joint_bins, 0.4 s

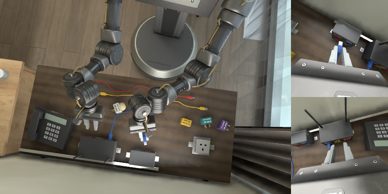R joints 57 -7 22 75 -81 -100 -123, 738 -216 955, 61 7 -79, 11 -99 0, 26. L joints 60 -9 -42 63 -10 -96 -110, 731 20 915, 58 24 -78, 38 -93 0, 14. Torso joints 669. Base. Camera 680 12 1919, -13 -3 -99, -24 97 0

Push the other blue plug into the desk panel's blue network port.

128 128 128 128 128 128 128 60 119 130 131 110 109 176 107 0 128 128 128 128
